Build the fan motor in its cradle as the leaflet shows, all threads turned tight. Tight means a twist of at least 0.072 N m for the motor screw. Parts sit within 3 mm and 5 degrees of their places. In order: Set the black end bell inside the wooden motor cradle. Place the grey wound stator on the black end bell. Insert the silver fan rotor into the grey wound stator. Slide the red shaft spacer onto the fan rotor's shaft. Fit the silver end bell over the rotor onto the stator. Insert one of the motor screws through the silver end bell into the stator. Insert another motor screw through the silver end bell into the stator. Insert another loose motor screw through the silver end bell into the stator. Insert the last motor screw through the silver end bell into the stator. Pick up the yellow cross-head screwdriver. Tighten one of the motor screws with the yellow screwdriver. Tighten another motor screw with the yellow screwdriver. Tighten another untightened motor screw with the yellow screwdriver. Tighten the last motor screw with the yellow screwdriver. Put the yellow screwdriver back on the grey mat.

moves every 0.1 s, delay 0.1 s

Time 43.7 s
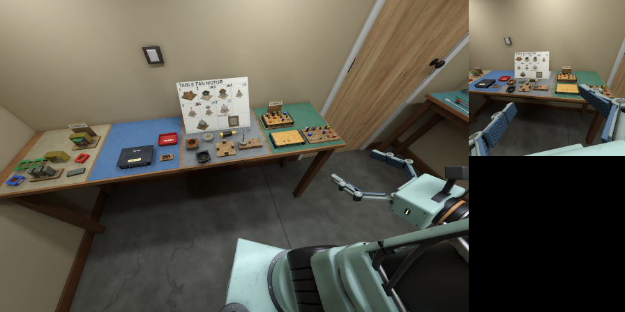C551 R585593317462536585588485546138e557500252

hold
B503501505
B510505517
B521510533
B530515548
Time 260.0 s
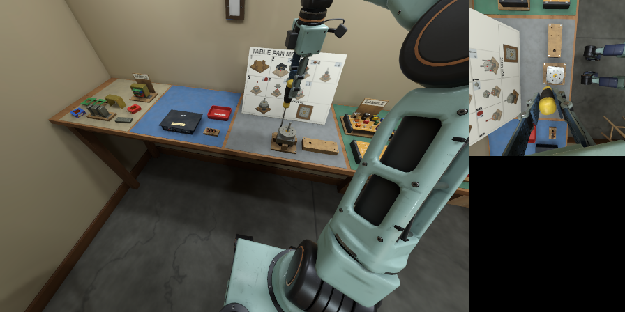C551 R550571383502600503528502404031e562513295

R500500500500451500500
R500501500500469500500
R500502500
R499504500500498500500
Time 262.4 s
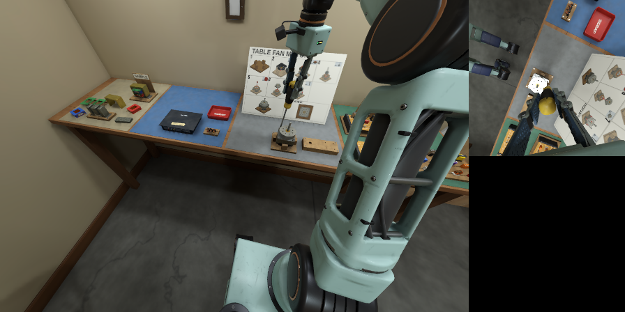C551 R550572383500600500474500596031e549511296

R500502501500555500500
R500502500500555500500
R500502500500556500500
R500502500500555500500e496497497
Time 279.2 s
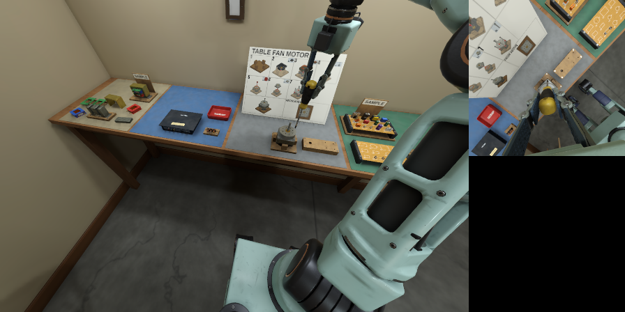C551 R564569379501600503569502427031e568512290

hold
hold
R500500500
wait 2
R500501499
R500502499
R500502499
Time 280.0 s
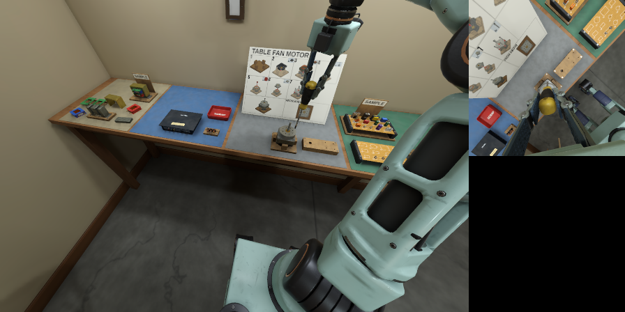C551 R564570379501600503569502427031e568512290

R500503500
R500504500
R500504500500504501500
R501503500500523501500
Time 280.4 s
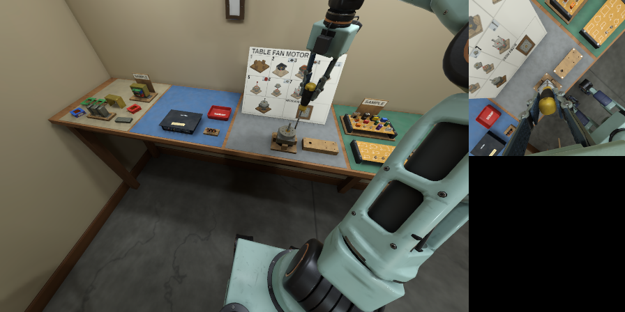C551 R564571379501600504568502427031e568512289

R500503500500543501500
R499503500500553500500
R499502500500555500500
R500502501500555501500
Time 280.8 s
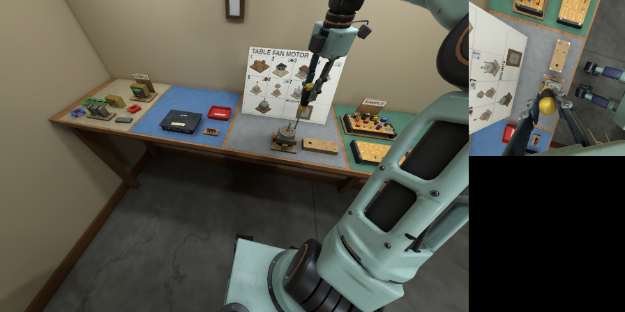C551 R564571379502600503513503401031e563510289

R501502501500556501500
R500502501500556501500
R500502501500555500500
R500502500501555500500
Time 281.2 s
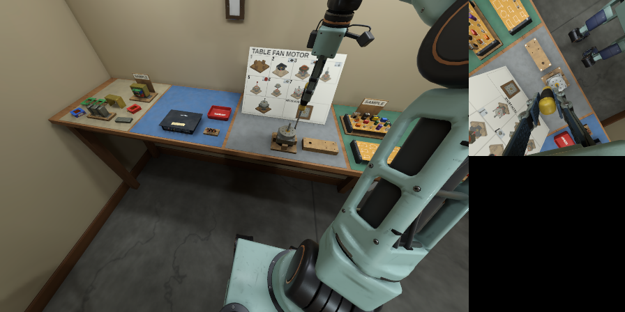C551 R564571379502600502435503424031e560510291

R500502500501555500500
R501502501500555500500
R501502501500555500500e497500502
R501502500501556500500
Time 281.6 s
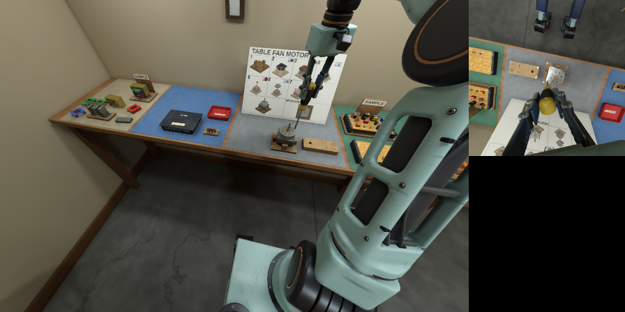C551 R564571379502600500400502496031e557510292

R501502500501556500500
R500502501500556500500
R500502501500555500500
R501502500500555500500
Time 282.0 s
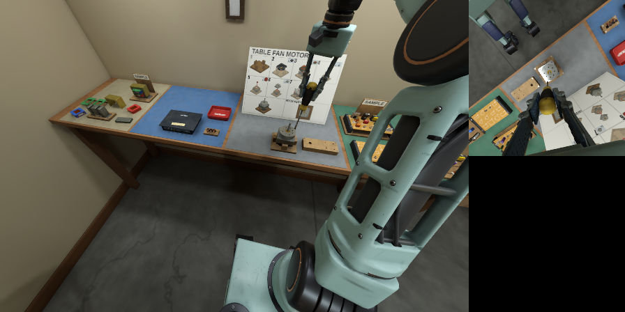C551 R564572379500600500430500571031e555510292

R501502500500555500500
R500502500500555500500
R500502500500556500500
R500502500500556500500
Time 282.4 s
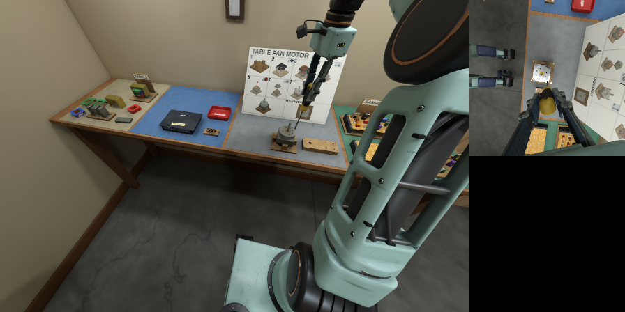C551 R564572379499600501504499600031e552509292

R500502500500555500500
R500502500500556500500
R501502500500552501500
R501502500499532501500
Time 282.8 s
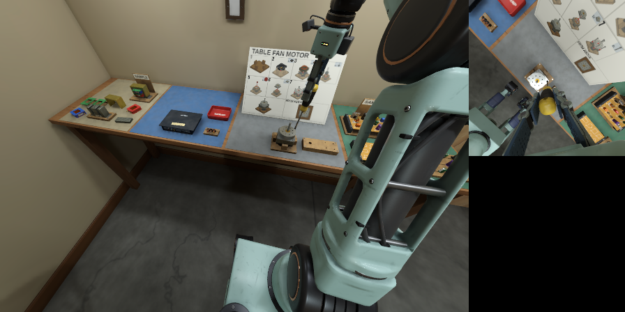C551 R564572379499600502576499565031e549509291

R500502500499512500500
hold
hold
R500498500500493500500
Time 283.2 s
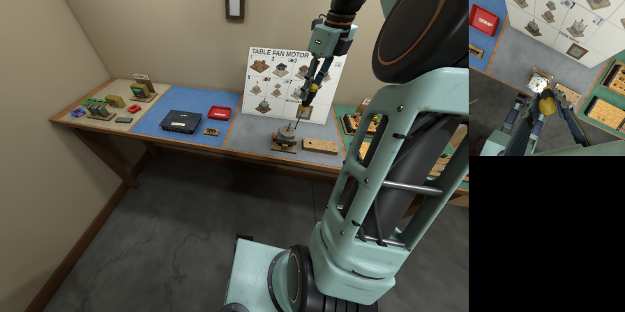C551 R564572379499600502587500549031e548509292

R500495500500483500500
R500495500499468499500
R501498500499454499500e509502502
R500500500500448500500
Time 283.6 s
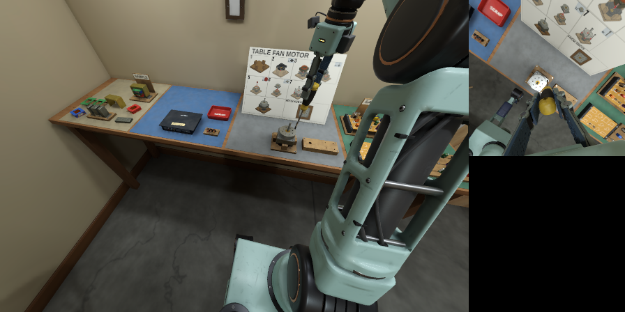C551 R564570379499600501565499576031e550509292

R501500499500447500500
R499500500500446499500
R500500501500446499500
R500500500500447499500
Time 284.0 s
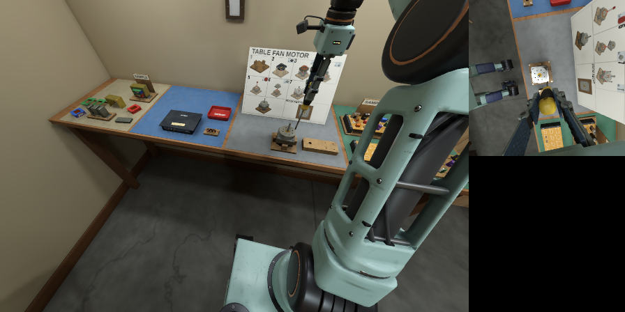C551 R564570379500600500490500599031e553510292

R500500500499447500500
R500499500499447499500
R501500500500446499500
R500500499500447500500
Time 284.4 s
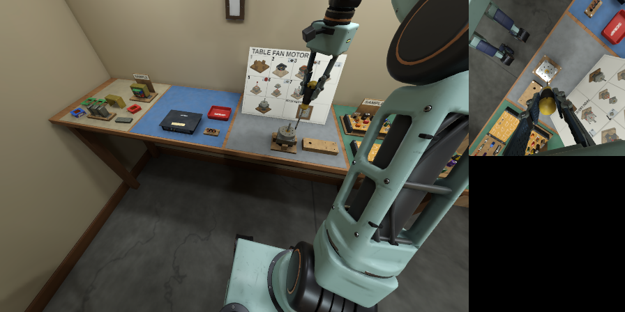C551 R564570379501600500422501562031e555510292

R500500500500447500500
R500500500500447499500
R500500500500446499500e509502498
R500500500499447499500
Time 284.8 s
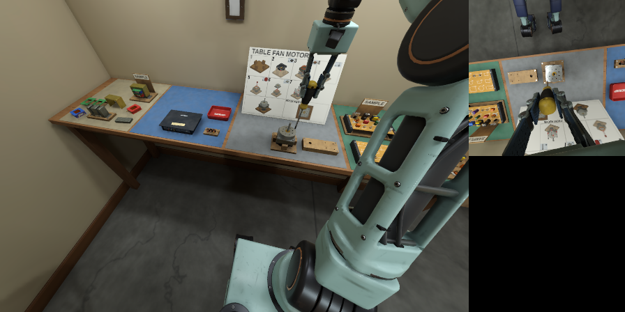C551 R564570379502600501401502487031e558510291

R501500500499447499500
R500499500500446499500
R500500500500445500500
R500500500500446500500
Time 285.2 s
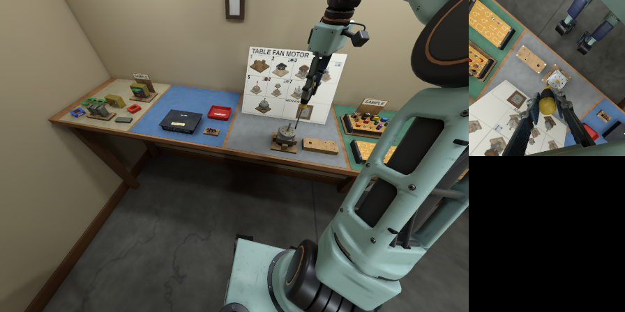C551 R565570379503600502441503419031e561510290

R500500500500446500500
R500499500500447499500
R500500500500447499500
R499500500500447499500e513504500
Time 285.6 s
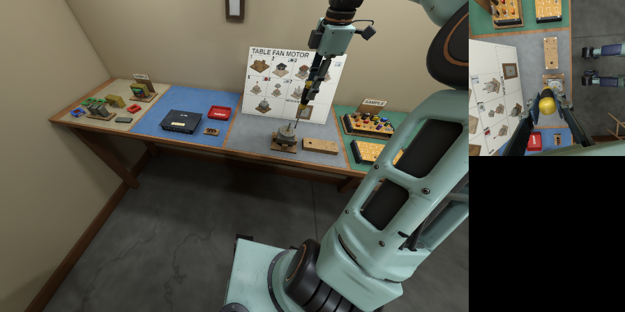C551 R565570379502600503517503402031e564511290

R500500500500450499500
R501501500500469500500
R500503500
R500504500500498500500
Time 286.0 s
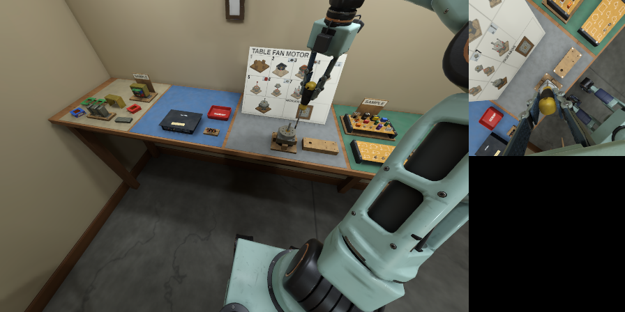C551 R565570379501600504568502427031e568512290

R500504500500503500500
R500503500500523500500
R500503501500544501500
R500503501500554501500
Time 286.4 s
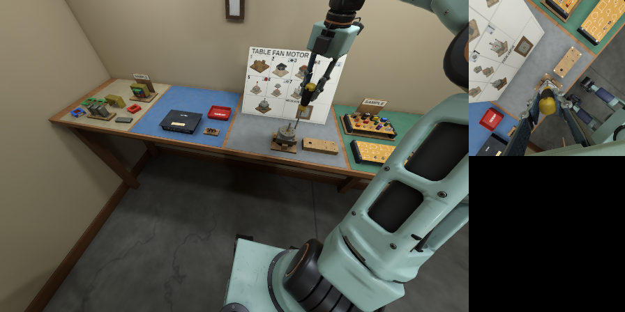C551 R565571379501600504551503414031e566512290

R500502501500556500500
R499502501500557500500
R500502500501555500500
R500502500501555501500
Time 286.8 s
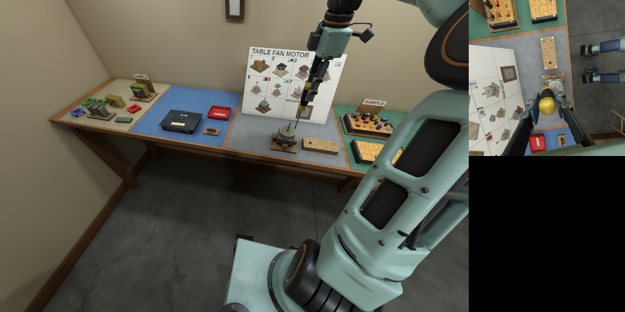C551 R564571379502600502471503404031e562510290

R500502501501556501500
R500502501500556500500
R500502501501556500500
R501502501501556500500
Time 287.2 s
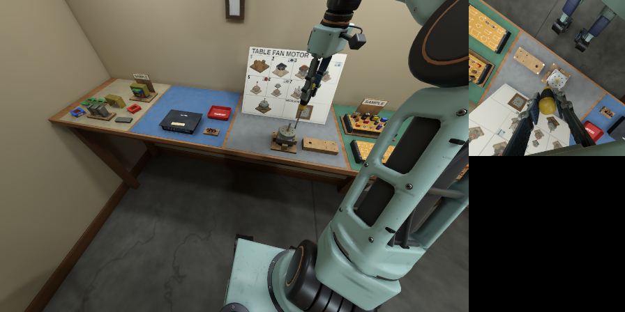C551 R564571379502600501410502456031e558510291

R501502501501556500500
R501502501500556500500
R500502501500557500500e496499501
R500502500500556500500
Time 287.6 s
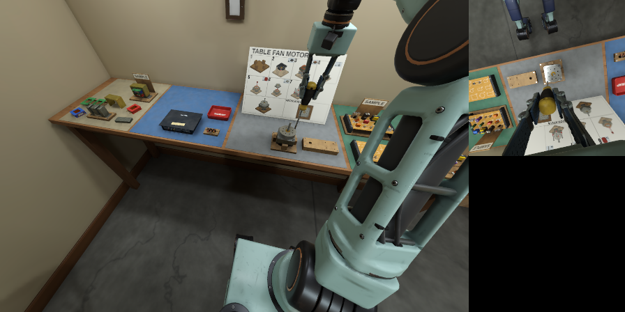C551 R564571379501600500407501537031e556510293

R501502500501555500500
R501502500500556500500
R500502501500557500500
R500502500500556500500
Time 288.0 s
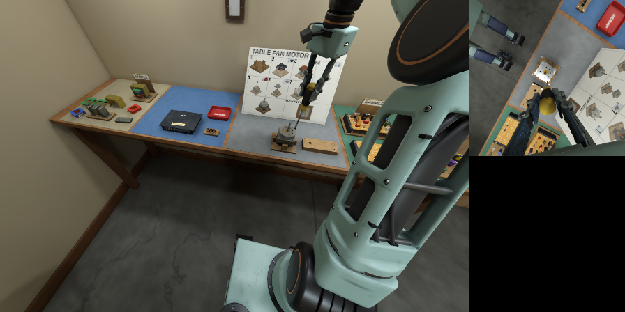C551 R564572379499600500463500593031e553510293

R500502500500556500500
R501502500500556500500
R500502500500557500500
R500502500500556500500
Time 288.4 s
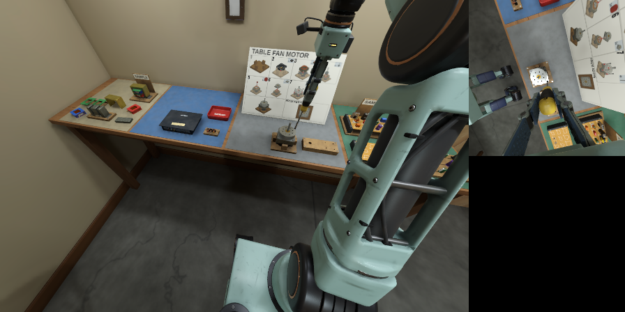C551 R564572379499600501544499590031e550509292

R500502501500551500500
R500502501500533500500
R500502500500513500500
hold
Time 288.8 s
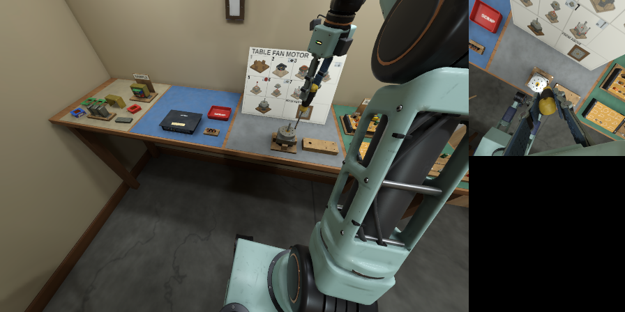C551 R564572379499600502587500550031e548509292

hold
R500498500500494500500
R500496500500484500500
R500495500500468500500e507502501
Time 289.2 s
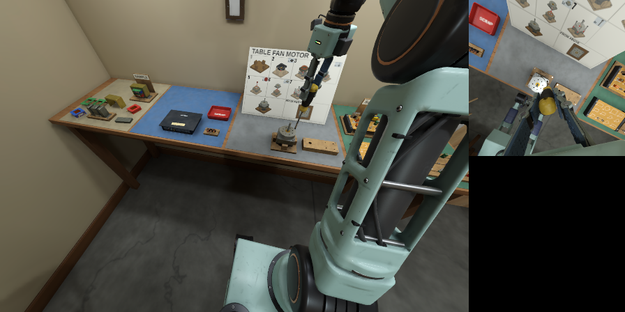C551 R564571379499600502583500555031e549509292

R501498500500454499500e509502502
R501500500499448499500
R500500500499447499500
R500499500500447500500
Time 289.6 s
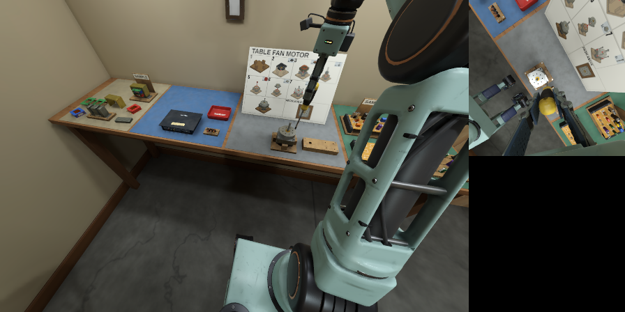C551 R564570379500600500530500595031e552510293

R500499500500447500500
R500500500500447499500
R500500500500446499500
R500500500500446499500
